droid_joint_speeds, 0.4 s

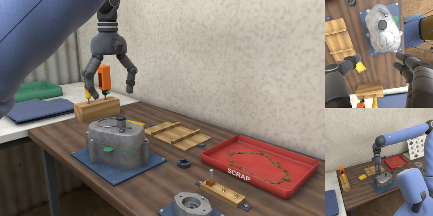R joints 142 32 -115 121 -72 39 20, 593 -118 1026, 0 0 -100, -91 41 0, 93, tips 0 -62 177, 15 54 178, -15 53 178. Torso joints 457. Camera 17 -756 1238, 76 57 -31, 60 -80 0

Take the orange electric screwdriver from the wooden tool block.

[0.02, -0.30, -0.07, -0.33, 0.10, 0.12, 0.66, 0.54, 0.000, 0.028, 0.000, 0.000, -0.016, 0.000, 0.000, -0.015, 0.000, 0.000]
